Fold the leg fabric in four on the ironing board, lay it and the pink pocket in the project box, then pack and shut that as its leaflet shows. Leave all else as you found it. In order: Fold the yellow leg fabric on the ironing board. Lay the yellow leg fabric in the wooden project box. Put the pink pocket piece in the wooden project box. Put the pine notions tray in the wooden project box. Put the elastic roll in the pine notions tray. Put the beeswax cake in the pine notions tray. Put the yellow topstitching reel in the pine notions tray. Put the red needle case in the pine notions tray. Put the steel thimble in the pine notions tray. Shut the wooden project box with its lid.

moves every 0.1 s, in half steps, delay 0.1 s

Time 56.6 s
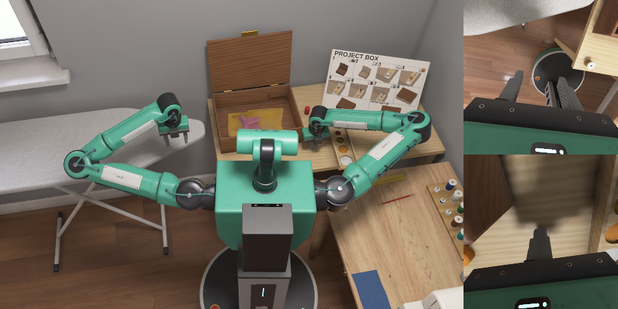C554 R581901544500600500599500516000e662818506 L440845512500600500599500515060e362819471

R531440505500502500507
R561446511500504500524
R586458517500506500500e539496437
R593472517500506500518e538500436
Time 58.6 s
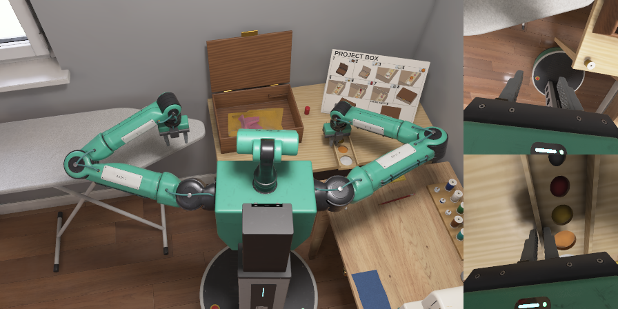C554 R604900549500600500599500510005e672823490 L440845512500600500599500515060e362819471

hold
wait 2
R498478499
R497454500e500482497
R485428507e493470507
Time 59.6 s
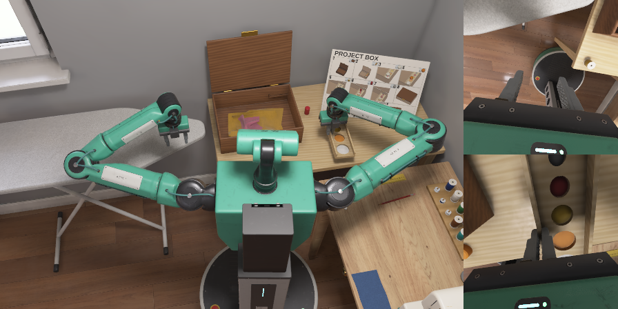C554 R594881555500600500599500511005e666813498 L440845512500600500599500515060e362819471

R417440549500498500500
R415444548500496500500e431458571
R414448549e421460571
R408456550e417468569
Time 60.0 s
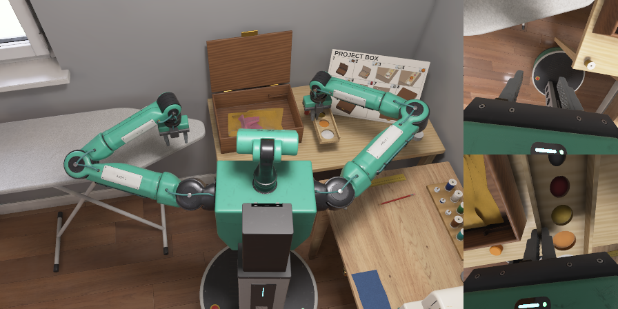C554 R576869566500600499599500513005e652805513 L440845512500600500599500515060e362818471

R405466551502498501500e414478567
R404478550e411486564
R404490550502498501500e409494560
R408502548e409502556
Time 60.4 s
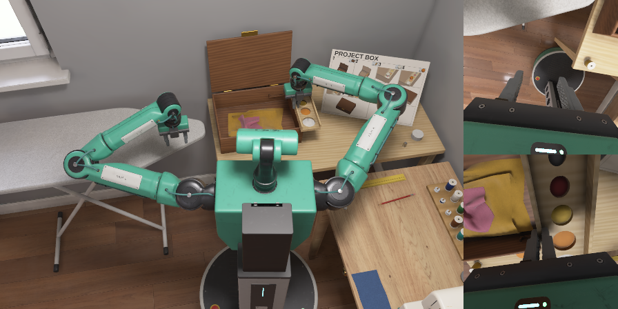C554 R556865577499600499599501515005e634801526 L440845512500600500599500515060e362819471

R415512545502498501500e414508549
R437518534
R459518523
R483512510
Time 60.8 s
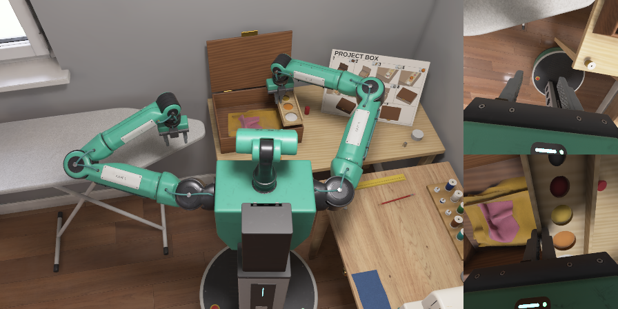C554 R541868585499600499599501515005e620803534 L439845513500600500599500515060e362819471

R496502502500500500500
hold
R504496498
hold
hold
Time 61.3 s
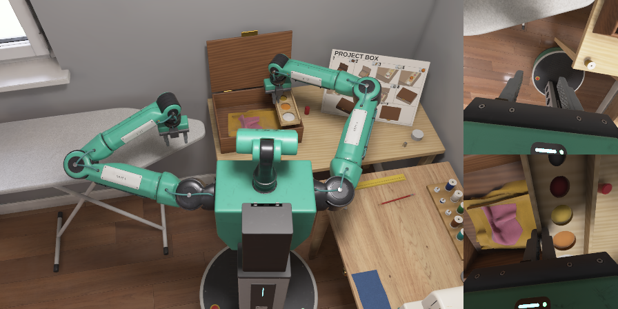C554 R541869585499600499599501516005e619804534 L440845512500600500599500515060e362819471

R504498498
R505498496
hold
hold
hold
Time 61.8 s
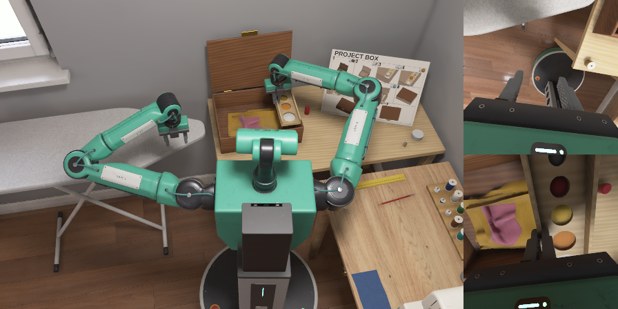C554 R541869585499600499599501515005e619804534 L440845512500600500599500515060e362819471

R501510498
R501522498
R504530498
R504532498
R506532499
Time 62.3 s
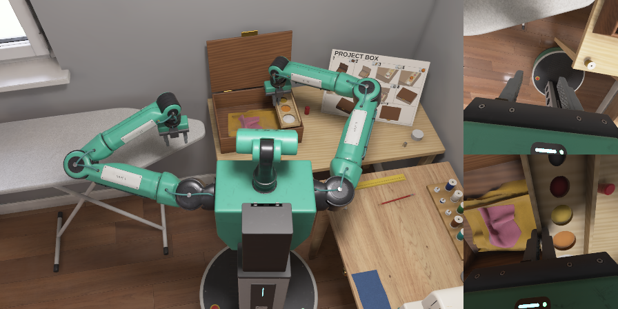C554 R541874585499600499599501516005e619807535 L440845512500600500599500515060e362819471

R508532499
R508528499
R507526497
R504522498
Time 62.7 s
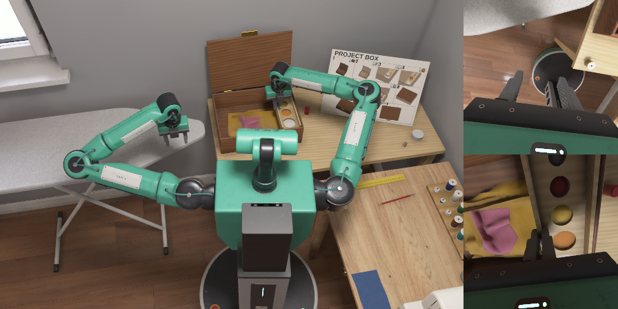C554 R542881585499600499599501515005e620810536 L440845512500600500599500515060e362819471

R501520498
R501518498
R501518498
R502510497e496502502
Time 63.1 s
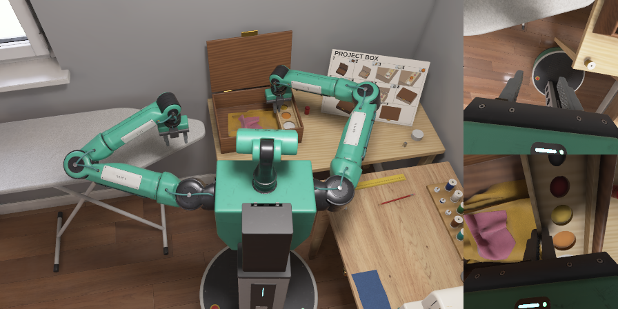C554 R542886585499600499599501515005e620813536 L440845512500600500599500515060e362819471

Re497498500
hold
R501498498
hold
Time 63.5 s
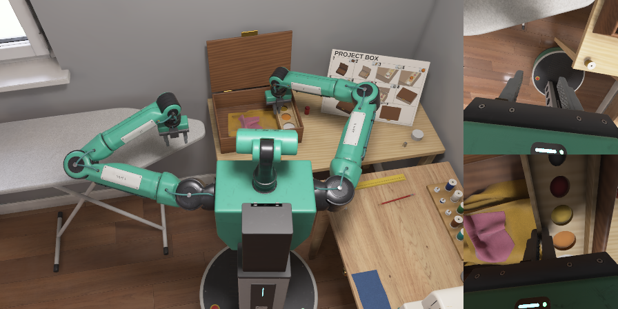C554 R542887585499600499599501515005e620812536 L440845512500600500599500515060e362819471

hold
hold
R501498498
hold
hold
R501500498502500501517
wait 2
R501498498
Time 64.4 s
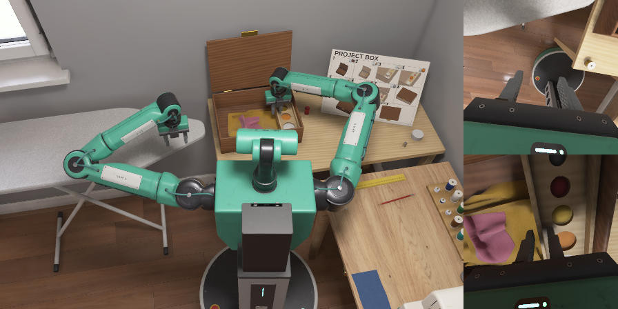C554 R542887585499600500599501515022e620812536 L440845512500600500599500515060e362819471

R501484498
R501462498
R508440496
R519428494499502502500
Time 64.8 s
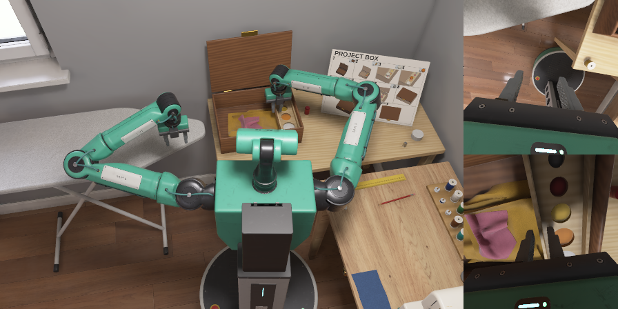C554 R542880585499600500599501515022e621809535 L440845512500600500599500515060e362819471

R545430492499506502500e532466476
R578448486500512500500
R603470482500514500500
R613486479500516500500
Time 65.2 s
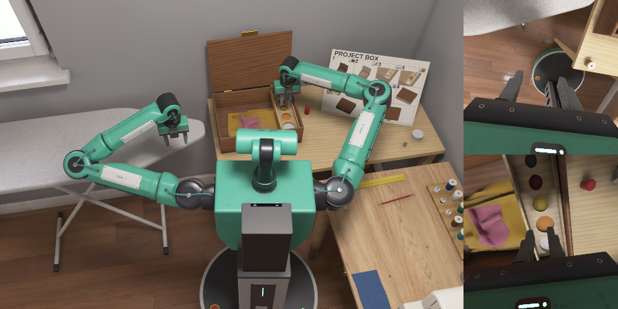C554 R556869583498600500600502508022e632804528 L440845512500600500599500515060e362819471

R615498479498516499500
R613504479498516499500e575506445
R613508479500516500505e572510443
R613510479501516498500e569514441
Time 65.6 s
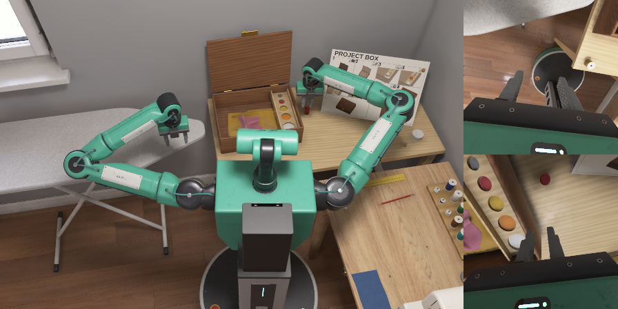C554 R580870579498600500600502497027e649806516 L440845512500600500599500515060e362819471

R613512479500516500507e564518440
R613510479500516500500
R611510478500516500507
R611512478500516497500
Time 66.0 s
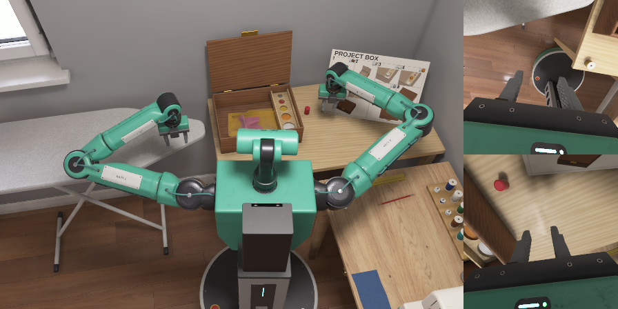C554 R603872575498600500599502485041e663810502 L440845512500600500599500515060e362819471

R611514481500516497507
R611512481500516500500e540520440
R613512479500516500507e537516438
R611512478500516500500
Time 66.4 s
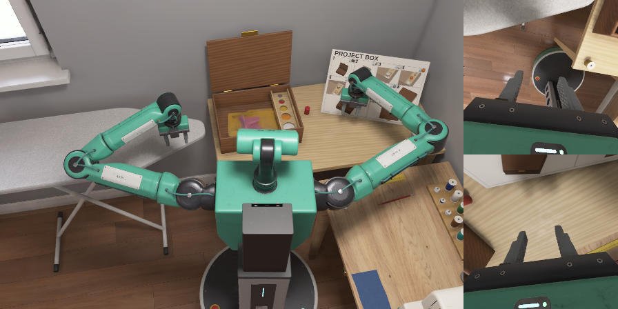C554 R627876571498600500596502474055e672815488 L440845512500600500599500515060e362819471

R610512479501516498506
R610512479500516497500
R610512479498516499507
R610512479500516500500
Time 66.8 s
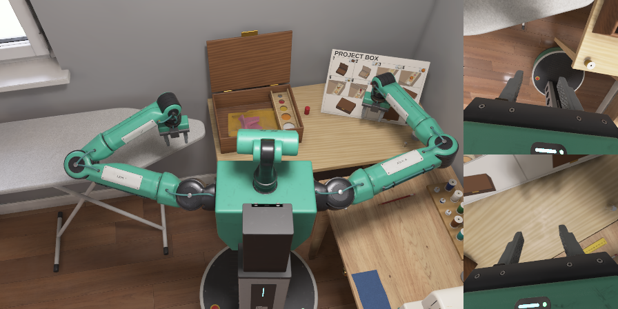C554 R650878567499600500593501463068e677820477 L440845512500600500599500515060e362819471

R611512478501516498506e514512459
R611512478501516498500
R610510479501516498500
R610512479498516499500
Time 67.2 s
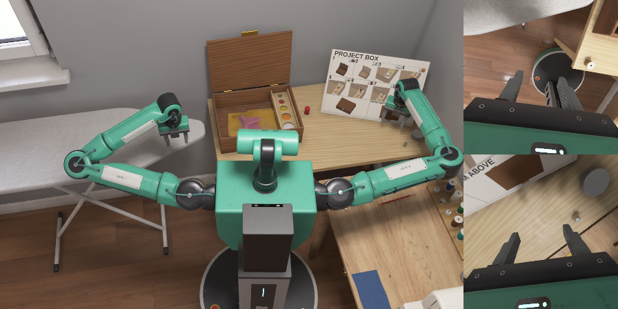C554 R673881562499600501588502452074e680824469 L440845512500600500599500515060e362819471

R607512480498516499500
R604512480501514498500
R588508483501512498500
R564504486501510498500
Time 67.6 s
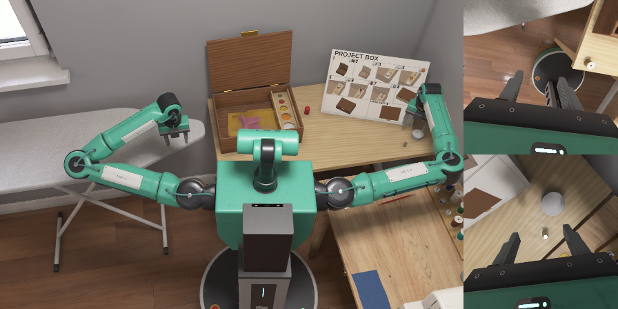C554 R695884559499600501582501443074e681826466 L440845512500600500599500515060e362819471

R537502492
hold
hold
hold
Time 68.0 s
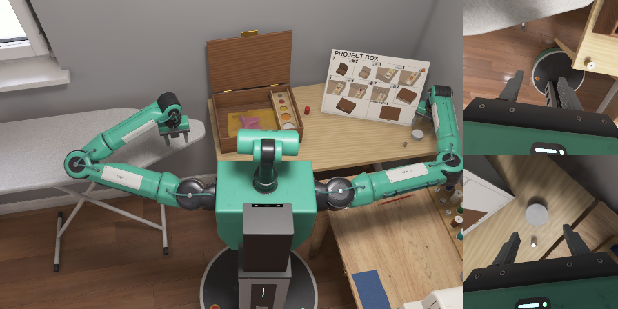C554 R700885558499600501581501442074e681827466 L440845512500600500599500515060e362819471

R498496499
R500500500498502499500
R501512506
R500528510
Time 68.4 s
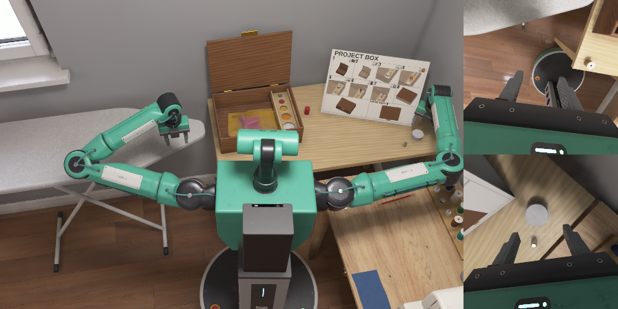C554 R700886558500600500581500441074e680826467 L440845512500600500599500515060e362819471

R502542514e493494527
R502548514e494498530
R502546511
R500544503
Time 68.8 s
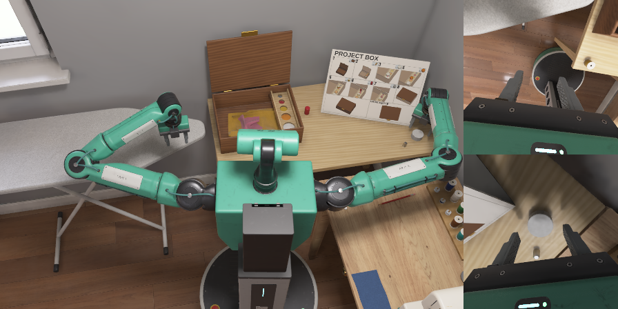C554 R700896562500600500581500441074e679827472 L440845513500600500599500515060e362819471

R500534500
R498524499500500500469
R498514499
R498506499
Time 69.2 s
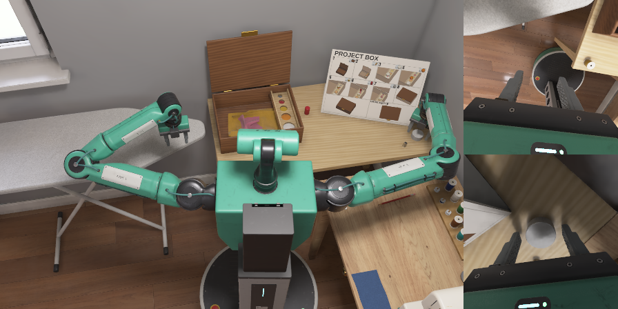C554 R701902562500600500581500441049e679828473 L440845512500600500599500515060e362819471

hold
R498500499501500498492
hold
hold
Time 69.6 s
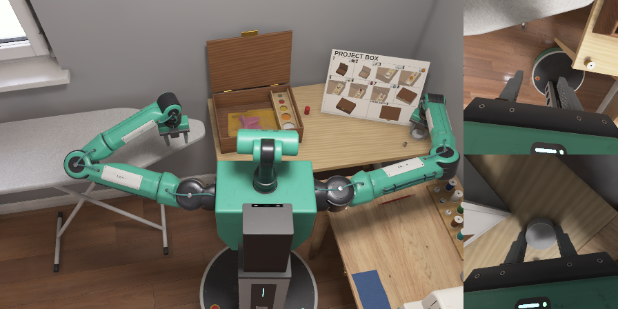C554 R700902562500600500581500441047e679828473 L440845512500600500599500515060e362819471

R500500497500500500504
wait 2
R498474499
R494450498
R474428499
